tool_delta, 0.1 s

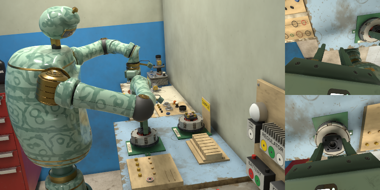R -36 586 1307, 0 100 0, 22 0 -98, 60. L -72 475 1527, 0 100 0, -21 0 -98, 45. Base. Camera 1519, -2 31 95, 100 7 0

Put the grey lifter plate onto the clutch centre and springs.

R498500501500500500499 L500500500 B500500500
